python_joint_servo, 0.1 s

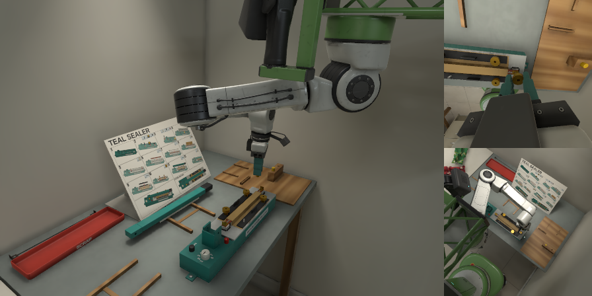R joints -38 82 110 127 -71 -77 -110, 601 -132 146, 1 -4 -100, 30 -95 4, 23. Torso joints 486. Base. Camera 208 762 617, 49 -79 -37, -84 -54 3
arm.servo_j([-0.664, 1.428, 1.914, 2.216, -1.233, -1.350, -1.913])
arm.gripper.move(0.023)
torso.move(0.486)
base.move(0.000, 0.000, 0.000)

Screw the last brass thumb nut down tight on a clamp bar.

arm.servo_j([-0.824, 1.470, 1.950, 2.249, -1.240, -1.325, -1.848])
arm.gripper.move(0.000)
